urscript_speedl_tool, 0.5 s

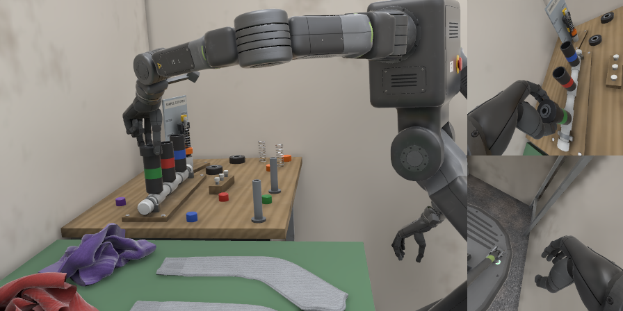R 533 703 1581, 0 100 0, -86 0 51, 40, tips 15 20 124, 21 74 126, 4 75 125, -12 75 122, -28 77 109. L -216 220 1226, -1 100 -1, 52 0 -86, 47, tips 16 -14 124, 24 -75 125, 7 -76 125, -10 -41 57, -22 -41 51. Base. Camera 1180, -1 20 98, 100 6 0

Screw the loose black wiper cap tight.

speedl(in_tool([0.000, 0.000, 0.000, 0.00, 0.00, 0.00]), a=5) # right
rq_move(149) # right
set_thumb([0.000, 0.000, 0.000]) # right
set_index([0.000, 0.000, 0.000]) # right
set_middle([0.000, 0.000, 0.000]) # right
set_ring([0.000, 0.000, 0.000]) # right
set_little([0.000, 0.000, 0.000]) # right
speedl(in_tool([0.002, 0.000, 0.000, 0.01, 0.00, 1.71]), a=5) # left
rq_move(170) # left
set_thumb([0.000, 0.000, 0.000]) # left
set_index([0.000, 0.000, 0.000]) # left
set_middle([0.000, 0.000, 0.000]) # left
set_ring([0.000, 0.000, 0.000]) # left
set_little([0.000, 0.000, 0.000]) # left
set_base([0.000, 0.000, 0.000])
